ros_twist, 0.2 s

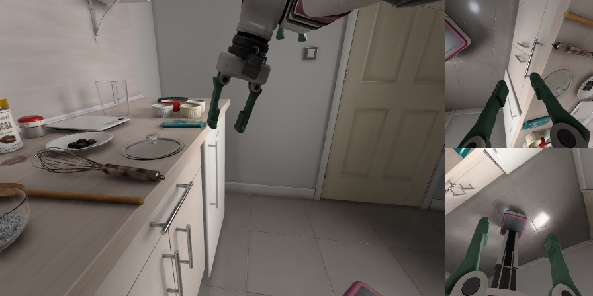R 525 45 443, 0 0 -100, 0 -100 0, 100. L 355 439 250, 21 18 -96, 28 93 24, 43. Camera 30 686 356, 75 -55 -37, -59 -81 0

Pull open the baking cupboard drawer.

right_twist: {linear: {x: 0.000, y: 0.000, z: 0.000}, angular: {x: 0.00, y: 0.00, z: 0.00}}
right_gripper: {position: 0.100}
left_twist: {linear: {x: -0.013, y: 0.067, z: -0.146}, angular: {x: 0.37, y: -0.37, z: -0.46}}
left_gripper: {position: 0.036}
